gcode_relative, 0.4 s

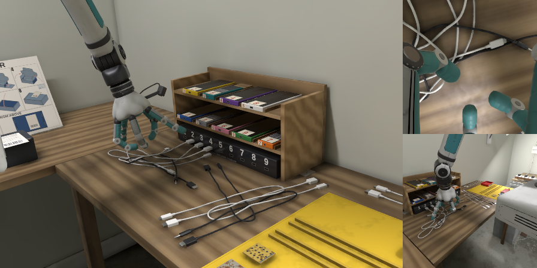R 510 177 74, 22 -17 -96, -85 -52 -10, 44, tips 0 -30 133, 108 -35 134, 18 24 133, -18 24 133, -112 -36 129. Base. Camera 159 -779 459, 45 82 -34, 86 -50 -7

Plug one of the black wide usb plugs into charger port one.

G91 G1 X10.6 Y-42.2 Z-0.3 A0.3 B0.2 C-15.6 S44.3
M100 (index) 0.4 0.0 -0.3
